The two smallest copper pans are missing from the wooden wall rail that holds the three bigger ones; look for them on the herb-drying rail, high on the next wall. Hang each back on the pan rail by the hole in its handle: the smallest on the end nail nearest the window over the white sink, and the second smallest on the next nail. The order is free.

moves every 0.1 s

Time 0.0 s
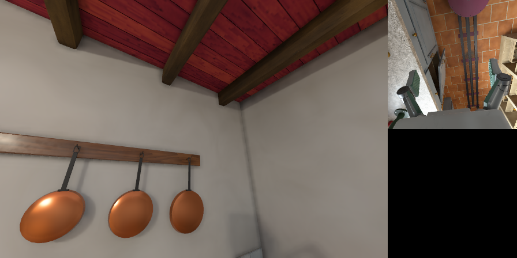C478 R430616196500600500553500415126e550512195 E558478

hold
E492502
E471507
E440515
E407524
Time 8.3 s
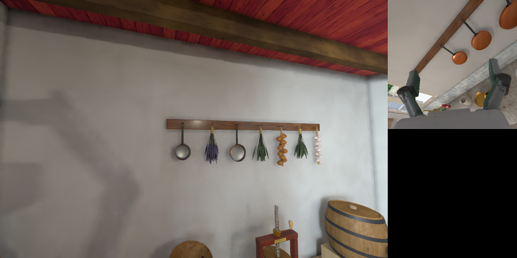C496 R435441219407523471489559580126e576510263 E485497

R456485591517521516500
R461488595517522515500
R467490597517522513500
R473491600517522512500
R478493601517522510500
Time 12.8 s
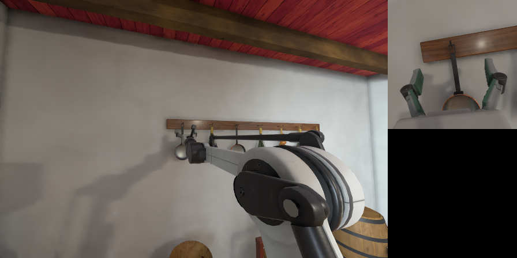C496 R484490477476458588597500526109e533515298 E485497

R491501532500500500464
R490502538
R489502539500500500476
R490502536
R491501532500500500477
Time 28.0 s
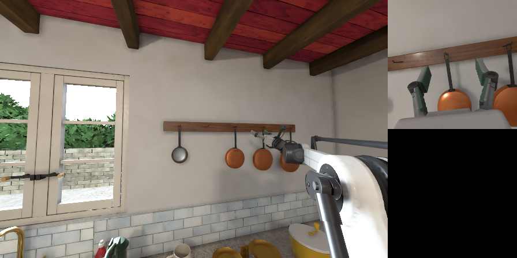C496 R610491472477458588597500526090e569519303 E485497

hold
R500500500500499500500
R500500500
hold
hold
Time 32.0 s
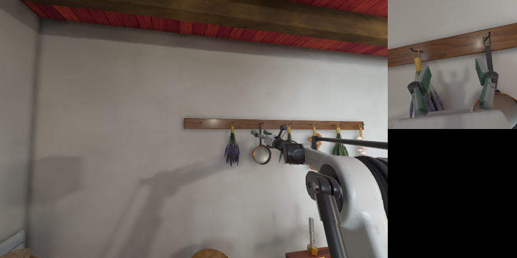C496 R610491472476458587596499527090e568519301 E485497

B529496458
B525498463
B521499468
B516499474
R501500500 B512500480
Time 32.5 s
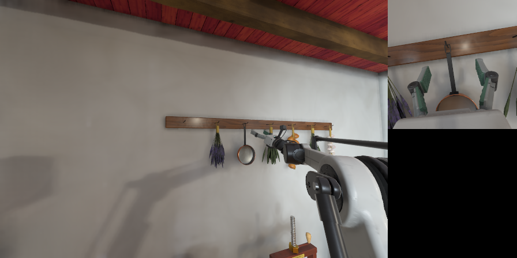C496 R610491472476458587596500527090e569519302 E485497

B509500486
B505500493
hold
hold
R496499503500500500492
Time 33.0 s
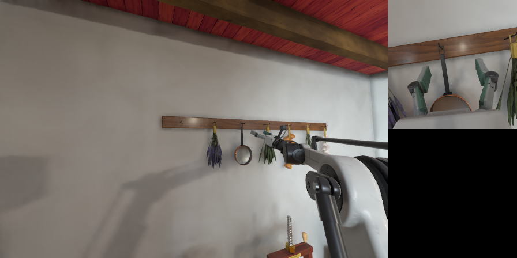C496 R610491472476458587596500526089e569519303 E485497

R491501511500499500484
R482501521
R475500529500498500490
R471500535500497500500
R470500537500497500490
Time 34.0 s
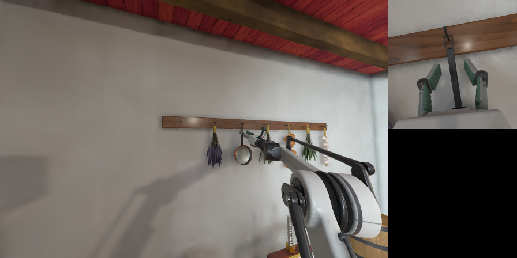C496 R594491494473458586595500530049e569530320 E485497

R494500519
R496500512
hold
hold
R500500500500500500460
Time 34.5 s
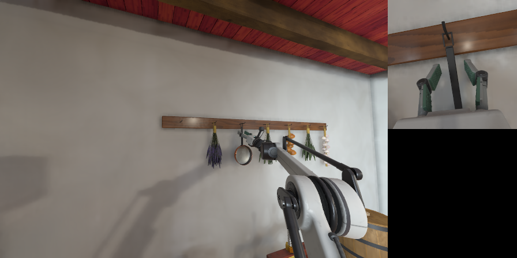C496 R593491499473458586595500530049e569534325 E485497

R500500501500500500460
R500500500500500500460
R500500500500500500460
R500500500500500500469
hold
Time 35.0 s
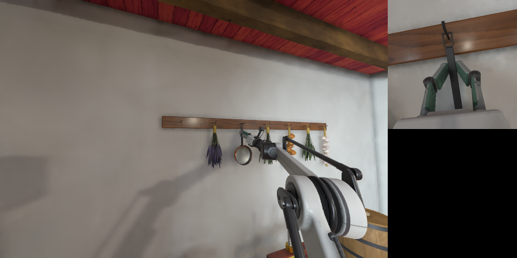C496 R593491499473458586595500530017e569534325 E485497

hold
hold
hold
hold
R501500501
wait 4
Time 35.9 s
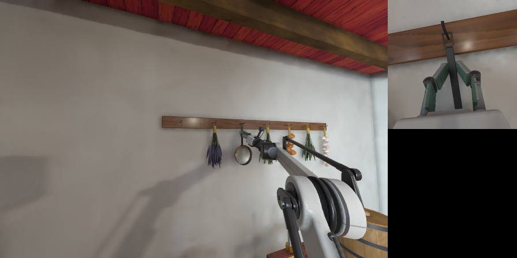C496 R593491499473458586595500530016e569535326 E485497

R501496499
R501492498
R502489493
R503489487
R506492481
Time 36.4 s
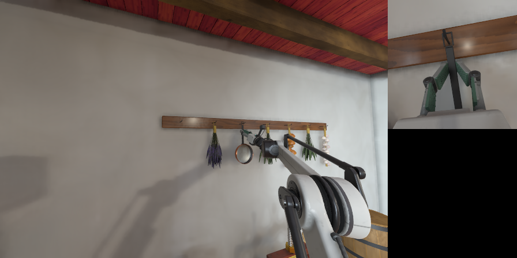C496 R594488497473458587595500530016e569533324 E485497

R507495477
R508497474
R507498473
R506500470
R502501467
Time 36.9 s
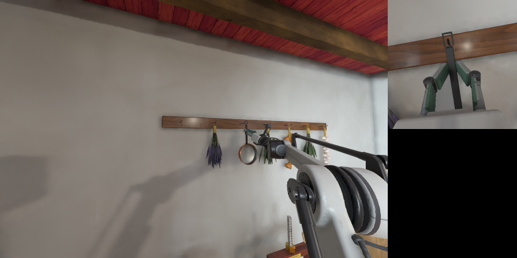C496 R597488486473458587595500530016e568526314 E485497

R493503461
R484505456
R478507451
R475508448
R475508449
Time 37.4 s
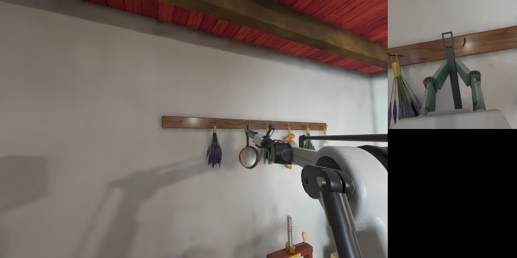C496 R590490467473458587595501530016e561514296 E485497

R476507453
R481506464
R486504475
R492502487
hold
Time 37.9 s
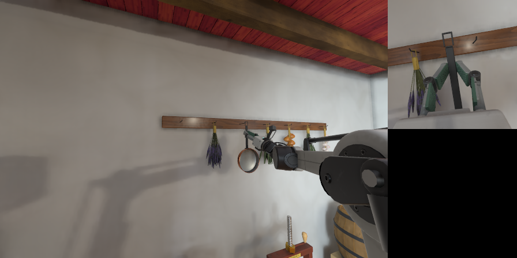C496 R584493455473458587595500530016e555509282 E485497

R499499498
hold
hold
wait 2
B499500503
B496500509
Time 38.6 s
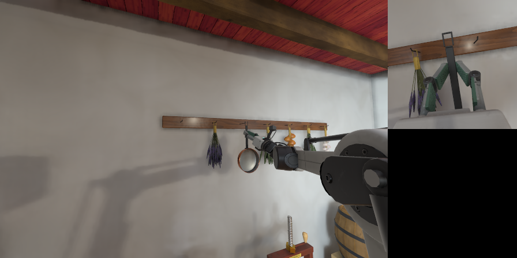C496 R584493455473458587595500530016e555509281 E485497

B492500516
B489499523
B485499530
B482501537
B479501543
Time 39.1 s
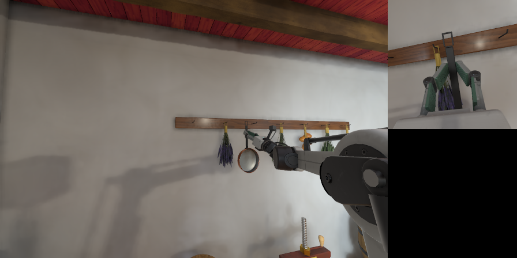C496 R584493455473458586595500530016e556509282 E485497

B475501549
B471503554
B467504559
B464506564
B461509568
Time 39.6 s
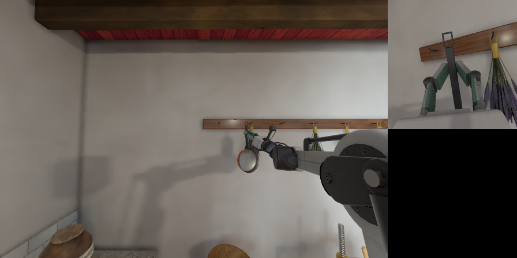C496 R584493455473458586595501530016e556509283 E485497

B459511572
B456514576
B454518579
B453522581
B453526582
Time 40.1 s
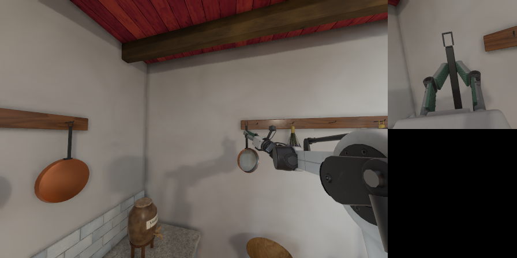C496 R583493455473458586595500530016e557509284 E485497

B454529583
B455532584
B457535585
R500499499500500499500 B459538585
B462540583
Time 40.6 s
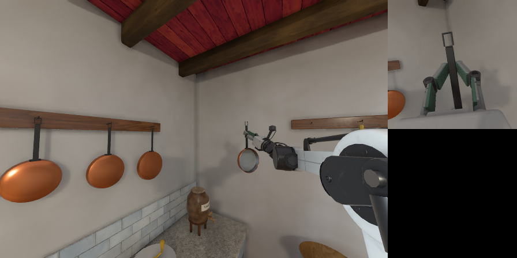C496 R584493455473458586595500530016e558509283 E485497

B466541581
R500500500 B470541579
B474540577
B478539574
B482538570
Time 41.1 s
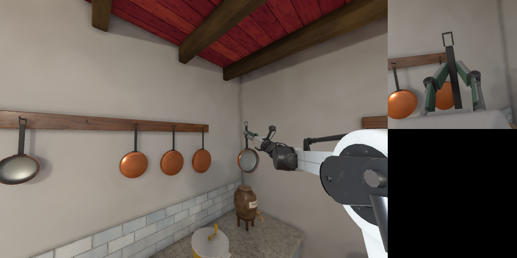C496 R583493455473458587595500530016e558509282 E485497

B485536566
B488533561
B491530556
B493526551
B495523545
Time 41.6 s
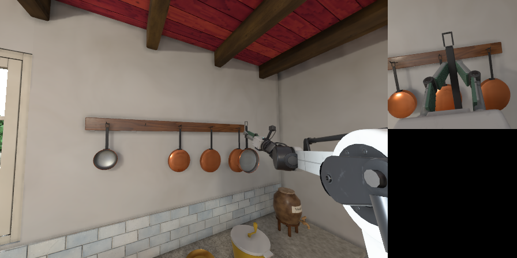C496 R583493455473458587595500530016e557509282 E485497

B497520539
B498516532
B499513526
R502499499 B499509519
B499506512
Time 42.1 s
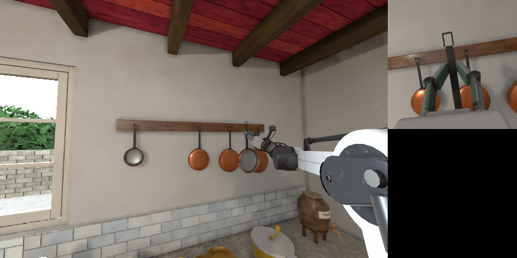C496 R583493455473458587595500530016e556509281 E485497

B500503506
hold
hold
hold
hold
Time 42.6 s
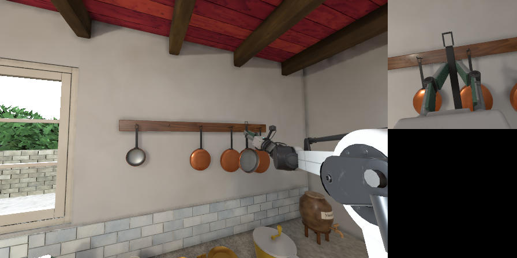C496 R584493454473458587595500530016e555509281 E485497

hold
R494499500
R487499500
R472500501
R458500502
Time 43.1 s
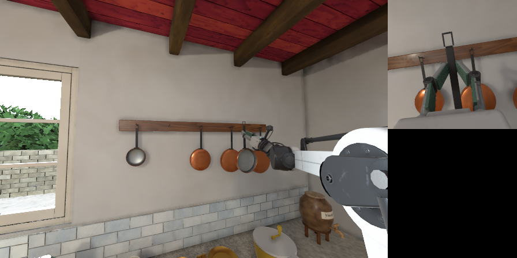C496 R578493455473458586595500530016e554508280 E485497

R445500503
R436499503
R431499503
R430499503
R430499503
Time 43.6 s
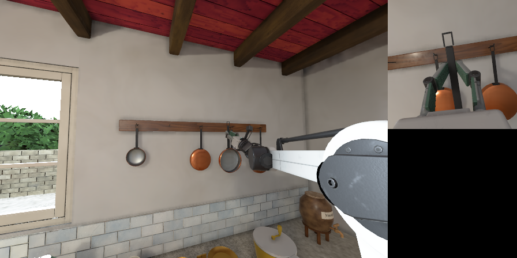C496 R552493456473458586595500530016e549507277 E485497

R430500503
R429500503
R429500503
R429500503
R430499503
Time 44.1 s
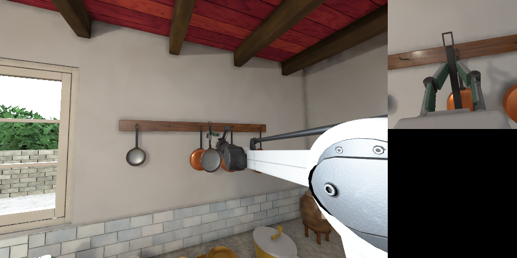C496 R523493458473458587595500530016e544507276 E485497

R430499503
R430500503
R429500503
R430500503
R434500503
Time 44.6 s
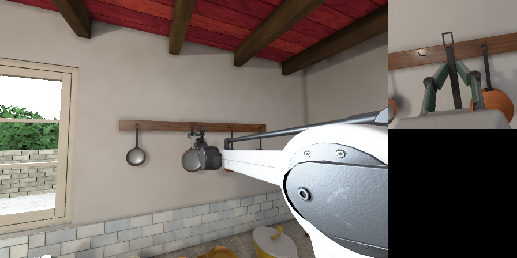C496 R494493459473458587595500530016e539508280 E485497

R441500503
R455500502
R469499501
R483499500
hold
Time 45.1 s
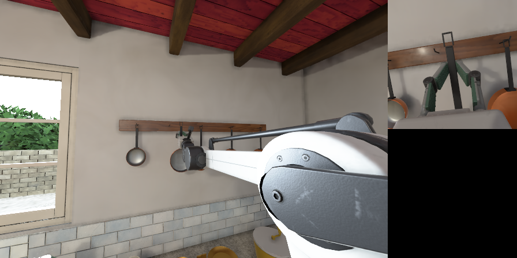C496 R479493460473458587595500530016e535509284 E485497

hold
hold
hold
R495499503
R489499507
R478499514
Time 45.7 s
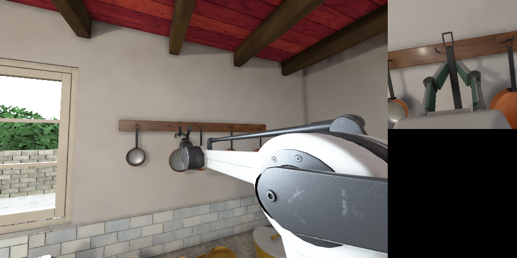C496 R477493461473458587595500530016e534510285 E485497

R469499520
R463499524
R461499526
R465500526
R470499526
